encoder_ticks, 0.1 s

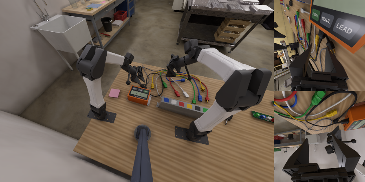R joints 18 10 93 49 55 -52, 426 -111 149, 19 67 -72, -97 22 -6, 75. L joints 15 18 113 29 39 24, 354 71 70, 1 -80 -59, 1 59 -80, 45. Camera -91 15 632, 54 12 -84, 21 -98 0
2247,2166,3105,2601,2669,1455,75,2221,2249,3337,2379,2494,2327,45

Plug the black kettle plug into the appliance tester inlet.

2247,2166,3105,2601,2669,1455,75,2232,2212,3257,2471,2576,2311,45
